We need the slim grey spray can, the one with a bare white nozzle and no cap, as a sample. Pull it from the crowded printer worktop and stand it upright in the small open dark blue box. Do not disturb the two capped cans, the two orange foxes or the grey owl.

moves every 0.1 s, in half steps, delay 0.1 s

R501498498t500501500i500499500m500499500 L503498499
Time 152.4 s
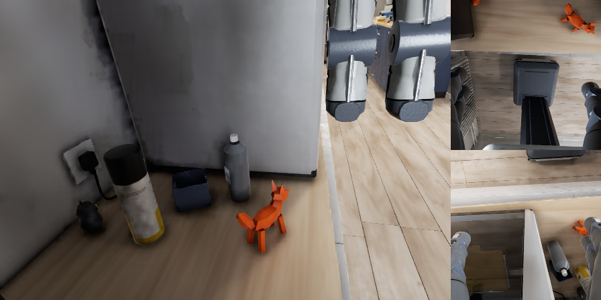C527 R557519387500600500472500404126t500425646i512574647m488574647e577467375 L519508296499600500528500596126t500575645i512426647m488426647e540456287

R500500484501504503500t500509500i500491500m500491500
R497502461502510505500t500512500i500488500m500488500
R491504435504516509500t500511500i500489500m500489500
R483508412506522515500t500508499i500490499m500490499
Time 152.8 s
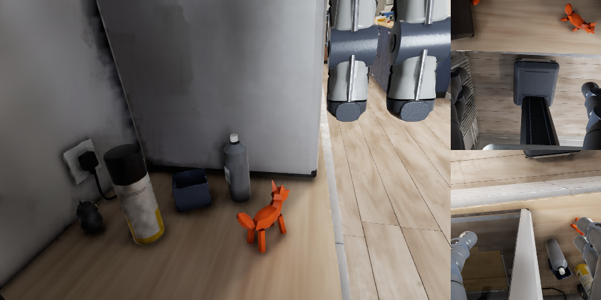C527 R555520379497600502465500406109t500436646i512562647m488562647e579468368 L519508296500600500528500596126t500575645i512426647m488426647e540456287

R466514405506524515500t500507500i500489500m500489500
R450518410506526515500t500506500i500490500m500490500
R433522428507526516500t500506500i500495500m500495500
R418526449509526517500t500507500i500497500m500497500
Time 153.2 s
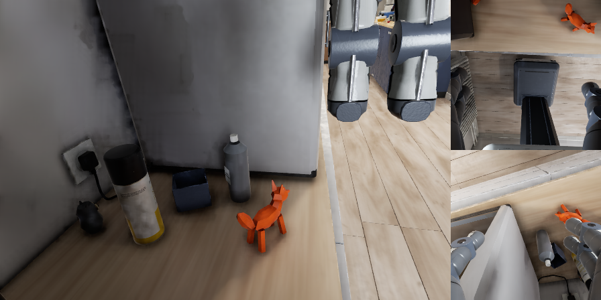C527 R542525359486598510446501416089t500445646i512551647m488551647e576472350 L519508296499600500528500596126t500575645i512426647m488426647e540456287

R405526477509526517500t500499500i500497500m500497500
R399526500510528515500t500508501i500490500m500490500
R400530515511528513500t500503500i500499500m500499500
R401534520511526513500t500508500i500495500m500495500
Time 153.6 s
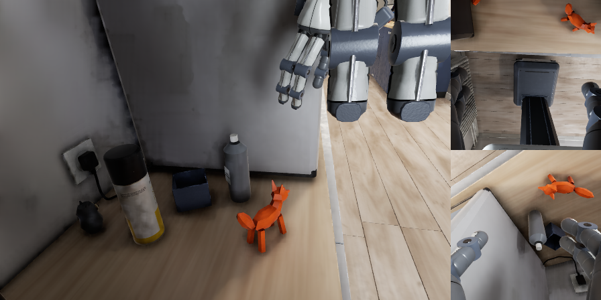C527 R523531359480596520431501427078t500450646i512545647m488545647e560478343 L519508296499600500528500596126t500575645i512426647m488426647e541456287

R410542525511526513500t500499499i500504500m500504500
R420552528511524513500
R440552528512520511500
R466544524509516508500t500499500
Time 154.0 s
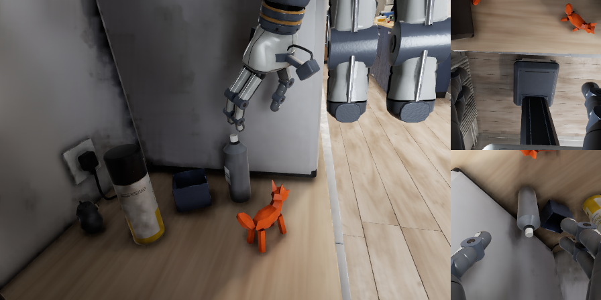C527 R505543365477592533418500442082t500449645i512549647m488549647e545488342 L519508296499600500528500596126t500575645i512426647m488426647e541456287

R487528515506510506500
R496510507
hold
R502498501
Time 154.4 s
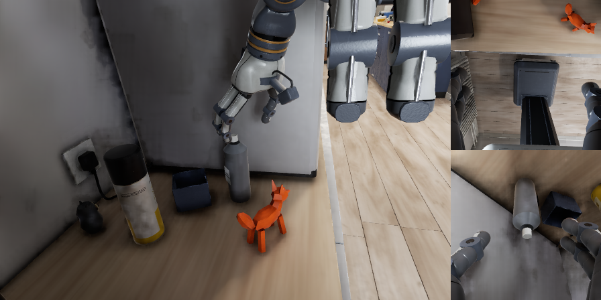C527 R503546366476591535417500444083t500449646i512549647m488549647e543492342 L519508296500600500528500596126t500575645i512426647m488426647e540456287

hold
hold
hold
R504494500
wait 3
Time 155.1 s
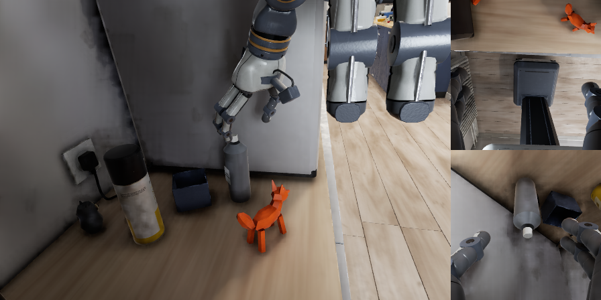C527 R504545366476591535417500444083t500449646i512549647m488549647e543492342 L519508296500600500528500596126t500575645i512426647m488426647e540456287

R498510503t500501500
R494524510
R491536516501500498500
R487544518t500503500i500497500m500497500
